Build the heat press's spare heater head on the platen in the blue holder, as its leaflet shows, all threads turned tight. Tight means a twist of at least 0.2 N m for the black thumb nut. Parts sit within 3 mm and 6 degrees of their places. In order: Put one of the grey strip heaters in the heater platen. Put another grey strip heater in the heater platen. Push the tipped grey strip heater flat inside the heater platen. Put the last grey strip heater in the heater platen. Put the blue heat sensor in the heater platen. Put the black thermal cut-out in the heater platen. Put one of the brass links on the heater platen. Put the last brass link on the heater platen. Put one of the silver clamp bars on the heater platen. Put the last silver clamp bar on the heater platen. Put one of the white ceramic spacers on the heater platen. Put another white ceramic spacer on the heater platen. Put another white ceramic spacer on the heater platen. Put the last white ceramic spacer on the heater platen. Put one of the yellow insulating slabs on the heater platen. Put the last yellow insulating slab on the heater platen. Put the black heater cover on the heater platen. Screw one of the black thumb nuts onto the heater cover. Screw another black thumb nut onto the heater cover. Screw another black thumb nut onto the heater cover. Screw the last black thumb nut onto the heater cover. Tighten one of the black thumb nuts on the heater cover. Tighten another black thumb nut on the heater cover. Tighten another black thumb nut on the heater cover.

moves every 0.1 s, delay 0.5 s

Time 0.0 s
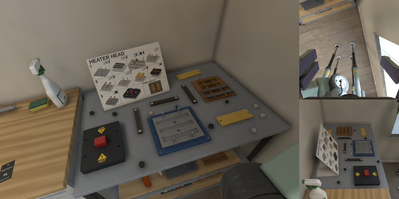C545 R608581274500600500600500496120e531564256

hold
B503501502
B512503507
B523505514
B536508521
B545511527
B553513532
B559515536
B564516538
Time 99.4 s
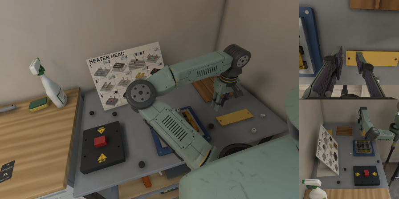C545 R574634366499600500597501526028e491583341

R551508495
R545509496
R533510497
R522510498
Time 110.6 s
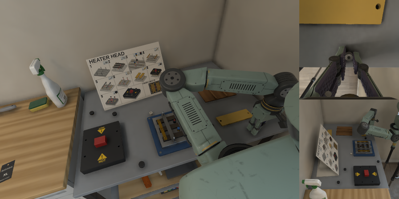C545 R602649341500600500597500526014e512589357

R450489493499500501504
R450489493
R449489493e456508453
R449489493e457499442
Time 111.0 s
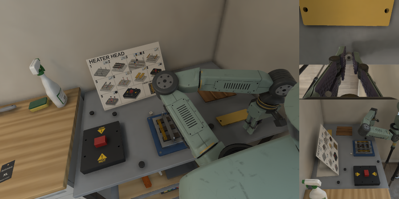C545 R593644340501600500597499526014e504589353

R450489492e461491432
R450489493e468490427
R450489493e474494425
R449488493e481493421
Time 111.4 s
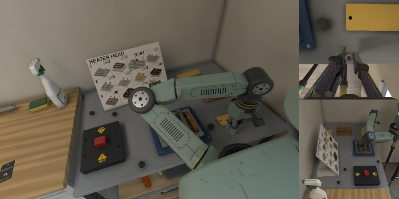C545 R569638338501600500597499526014e478595333

R450489493e491489421
R449489493e498492427
R449490493e503495433
R456494494e508493444
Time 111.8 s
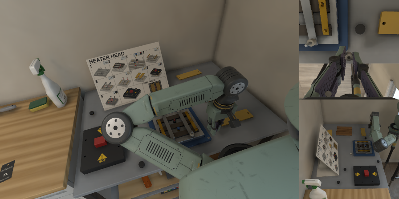C545 R551634335501600500597499526014e465593311

R463499495e508496457
R474507497e504503473
R484512498e503503483
R493509499e502500489
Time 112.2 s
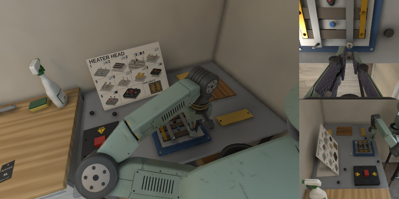C545 R526629332501600500597499526014e460590271

R498504500
hold
R500500501
R500500500
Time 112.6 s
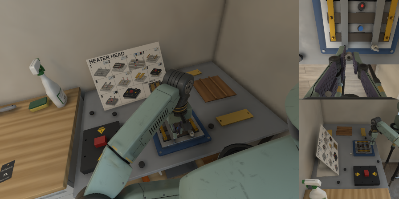C545 R512630330501600500597499526014e462590258

R500502500
R500504500
R500505500
R500505500
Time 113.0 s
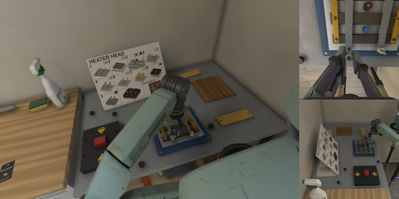C545 R511632331500600500597500526014e463590257

R500505500
R500505499
R500505499501500500500
R500505500
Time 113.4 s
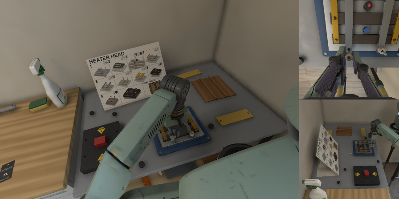C545 R511633330500600500597500526014e463591257

R500505500500500500500
R500506500
R500506500
R500505500
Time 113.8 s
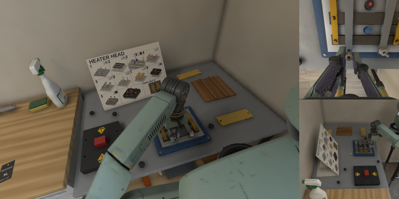C545 R511635330500600500597500526014e462592257

R500505500
R500505500
R500505500
R500505500
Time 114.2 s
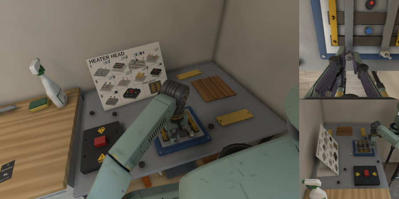C545 R511637330500600500597500526014e462593256

hold
R500501500500500500511
hold
hold
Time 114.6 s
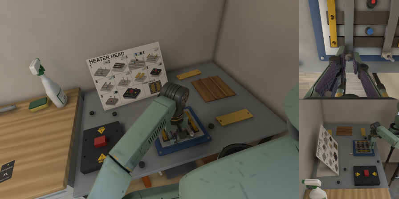C545 R511640330500600500597500526014e461595256

hold
hold
hold
hold
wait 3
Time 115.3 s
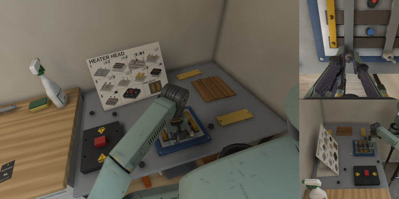C545 R511640330500600500597500526014e461595256

R500494500
R500486500e503491500
R500477500e504487500
R500472500e504486501
R500475500
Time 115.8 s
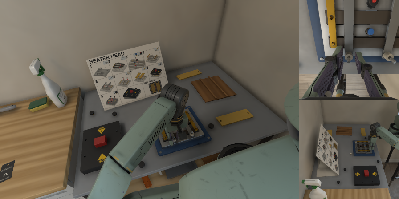C545 R511640330500600500597500526025e461595256

R500482500
R500491500
hold
hold
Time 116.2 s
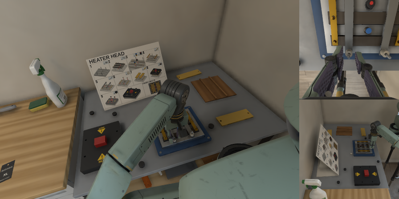C545 R511633330500600500597500526025e463591256

B501501500
B509505500
B521511500
B531517500
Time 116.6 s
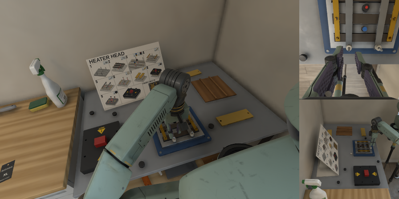C545 R511627330500600500597500526025e463589257

B532518500
B524513500
hold
hold
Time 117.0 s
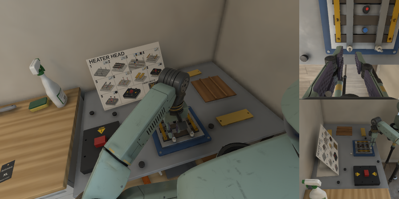C545 R508626333500600501597500526025e460589260

hold
hold
hold
hold
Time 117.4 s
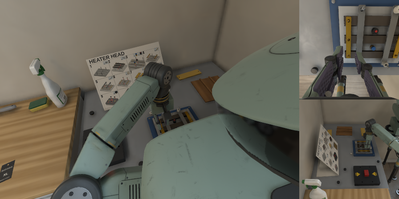C545 R500627342501600500597500526025e452589268

R495499510500503500500
R489500523500506500503
R484508535500509500500
R481516541500512500500e491510533
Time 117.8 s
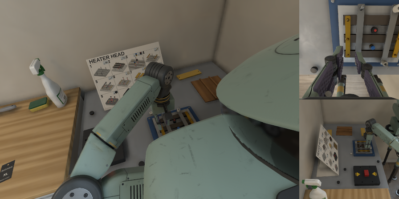C545 R501627341500600500597500526025e453589268

R479521545500513500500e492511535
R480522544501513501500
R482521541501512501500
R483520536501510501500
